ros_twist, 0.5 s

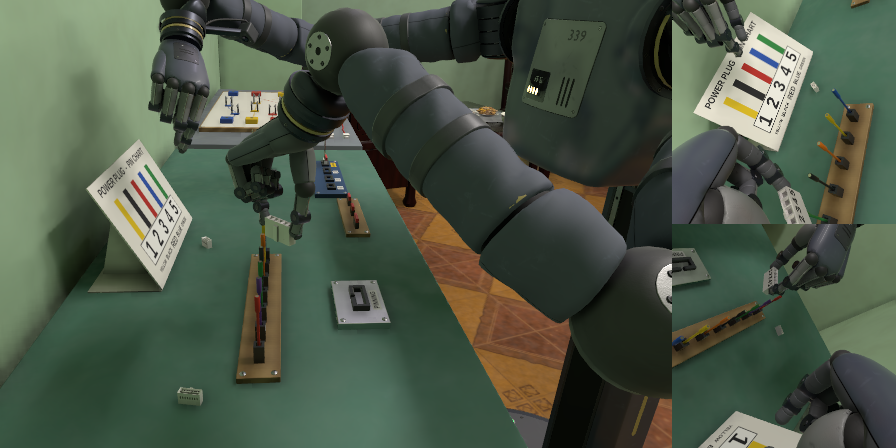R 613 -145 193, 25 5 -97, -18 98 0, 10, tips 15 29 125, 15 64 126, 6 44 74, -10 40 66, -21 39 60. L 502 65 148, 0 0 -100, -58 81 0, 24, tips 15 -20 125, 15 -71 125, 6 -45 63, -10 -42 56, -22 -42 51. Base. Camera 574 617 383, -23 -89 -39, -97 23 3

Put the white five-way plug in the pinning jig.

right_twist: {linear: {x: 0.000, y: 0.000, z: 0.000}, angular: {x: 0.00, y: 0.00, z: 0.00}}
right_gripper: {position: 0.011}
right_thumb: {thumb_x: 0.000, thumb_y: 0.000, thumb_z: 0.000}
right_index: {index_x: 0.000, index_y: 0.000, index_z: 0.000}
right_middle: {middle_x: 0.000, middle_y: 0.000, middle_z: 0.000}
right_ring: {ring_x: 0.000, ring_y: 0.000, ring_z: 0.000}
right_little: {little_x: 0.000, little_y: 0.000, little_z: 0.000}
left_twist: {linear: {x: -0.132, y: -0.035, z: -0.032}, angular: {x: -0.01, y: 0.01, z: -0.70}}
left_gripper: {position: 0.009}
left_thumb: {thumb_x: 0.000, thumb_y: 0.000, thumb_z: 0.000}
left_index: {index_x: 0.000, index_y: 0.000, index_z: 0.000}
left_middle: {middle_x: 0.000, middle_y: 0.000, middle_z: 0.000}
left_ring: {ring_x: 0.000, ring_y: 0.000, ring_z: 0.000}
left_little: {little_x: 0.000, little_y: 0.000, little_z: 0.000}
cmd_vel: {linear: {x: 0.000, y: 0.000}, angular: {z: 0.000}}
